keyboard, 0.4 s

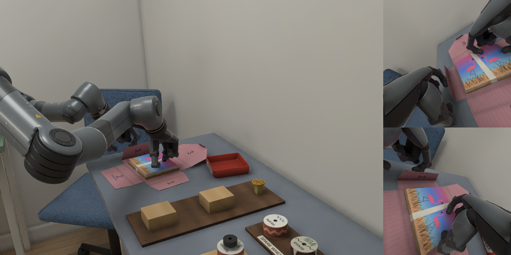R -120 498 1101, -5 99 -10, 42 11 90, 24, tips 17 19 108, 27 75 110, 6 44 75, -13 41 67. L -262 480 1203, -6 100 -6, -73 -9 -67, 24, tips 17 -18 108, 26 -74 109, 6 -44 75, -13 -40 67. Base. Camera 511, -2 33 95, 100 6 0

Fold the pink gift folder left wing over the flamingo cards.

R> x1 index 0 -1 0 L> r1 s2
